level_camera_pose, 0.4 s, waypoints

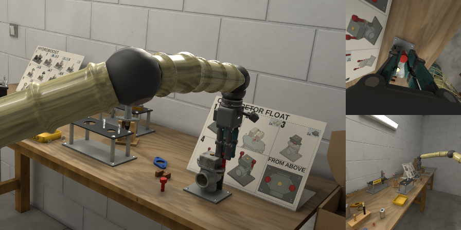R 206 436 1192, 1 100 1, -53 1 -85, 18. Base. Camera 595, 3 27 96, 100 -9 0
R551609548501600501447501415018 B500500500

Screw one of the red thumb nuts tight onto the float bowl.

R552609548501600501401501485009
